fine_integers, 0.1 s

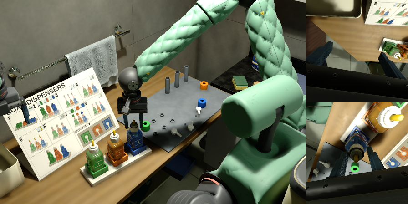R 535 134 970, -1 0 -100, 58 81 -1, 46. L 598 557 1137, 0 0 -100, 0 -100 0, 110. Camera -268 643 1776, 64 -48 -59, -60 -80 -1
53544,13432,96984,-9593,-29779,125,4618,59822,55734,113730,31416,17,-39,11000

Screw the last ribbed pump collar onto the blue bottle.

53566,13436,97005,-9530,-29800,143,4849,59825,55717,113727,31428,30,-31,11000
